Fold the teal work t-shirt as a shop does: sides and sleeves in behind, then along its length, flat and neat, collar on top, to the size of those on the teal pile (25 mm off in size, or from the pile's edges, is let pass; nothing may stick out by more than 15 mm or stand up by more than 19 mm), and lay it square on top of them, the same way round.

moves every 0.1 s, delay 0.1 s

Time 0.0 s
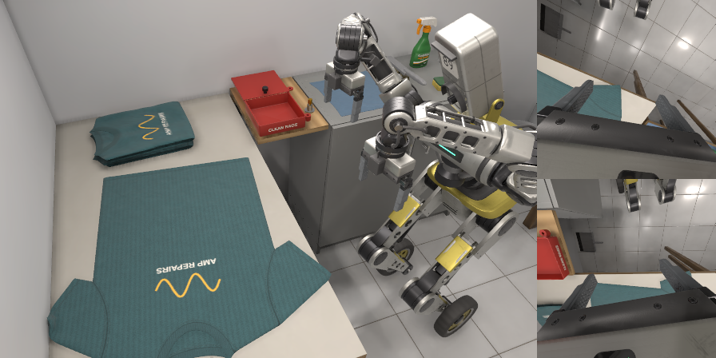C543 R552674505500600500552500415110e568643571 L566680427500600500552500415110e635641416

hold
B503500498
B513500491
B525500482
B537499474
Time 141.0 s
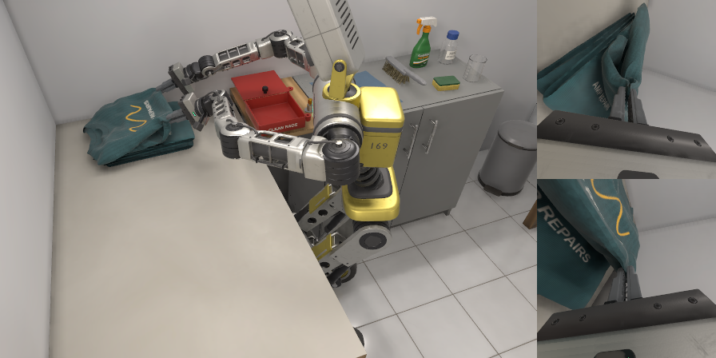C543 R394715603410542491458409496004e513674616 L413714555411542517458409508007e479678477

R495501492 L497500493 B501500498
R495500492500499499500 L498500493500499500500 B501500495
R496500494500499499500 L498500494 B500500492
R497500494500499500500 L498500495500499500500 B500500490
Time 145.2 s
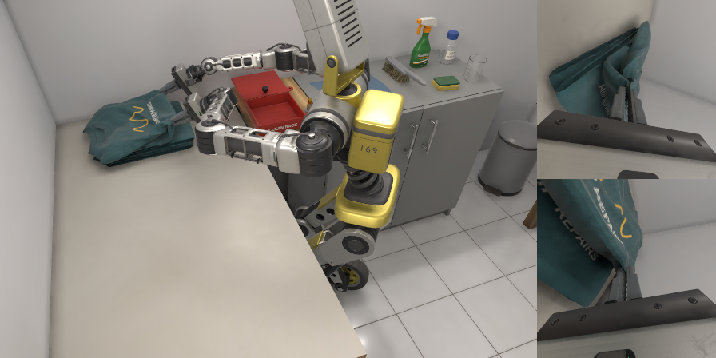C543 R399718604411545487456411493004e519683606 L418718556411545501455411501007e463679485

R516510509500497498500 L516511508500489498500
R515512509500497498500 L515512507500490498500
R513513507500498498500 L514512506501490498500
R511514506500498497500 L512513505501491498500
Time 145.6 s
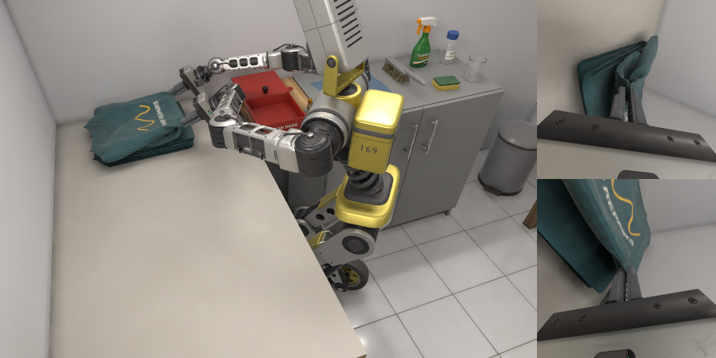C543 R406723608413547484454412491004e524686609 L425723559413548486453412492007e471683496

R509513505 L510514504500493499500
R507514505501499498500 L507513503500495499500
R505512503 L505512502500496499500
R503510501500499499500 L502510501501497499500
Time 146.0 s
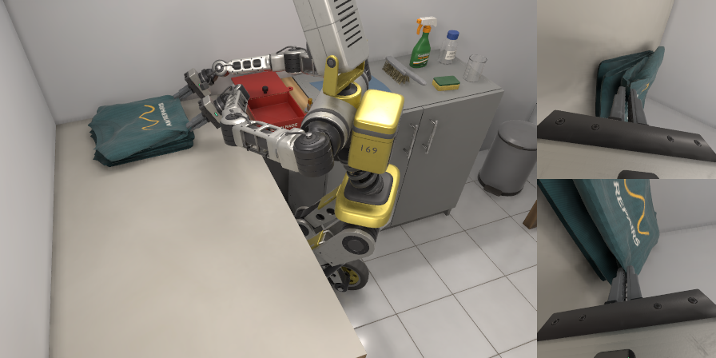C543 R409728610415549482452413490004e526689610 L428728560416549478452413488007e478686502

R502508501 L502507501
R501505500 L501504501
R500503500500500499500 L500503501
R500502501
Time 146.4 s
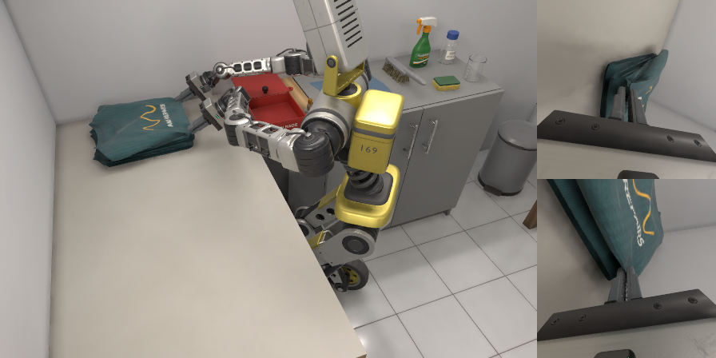C543 R409731610415550482452413490004e526690609 L429731561416550478452413487007e480688503

L500500500500499499500
hold
L500500500500500500500
hold
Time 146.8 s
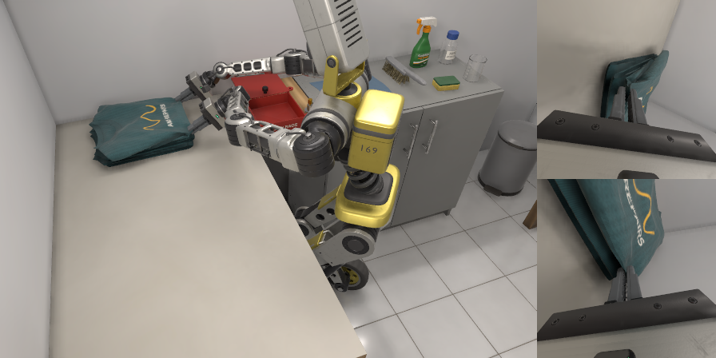C543 R409731610415550481451413490004e526690609 L429731561417550477452414487007e480687503

hold
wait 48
R500503500 L500502500
R500504500500500500520 L500503500
R499503500
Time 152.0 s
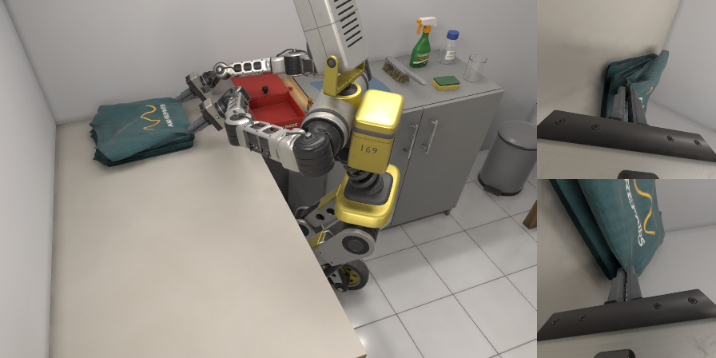C543 R409730610414548482453413490021e526690609 L429731560416550477452413487007e480688503

R500505500
R499503499
R498500499
hold
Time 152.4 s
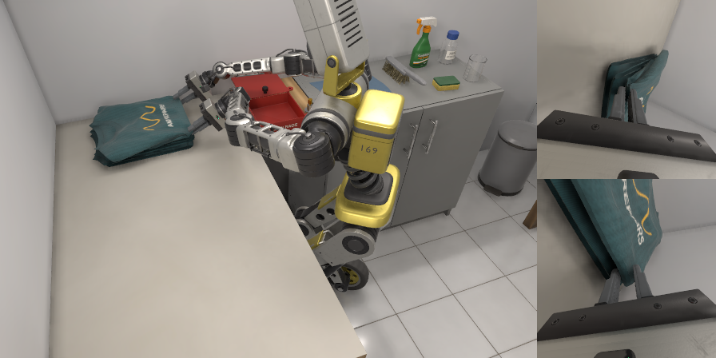C543 R409730610415550482452413490024e526690609 L429731561416550477452413487007e480688503

hold
R503500500
R508500502
R514501504
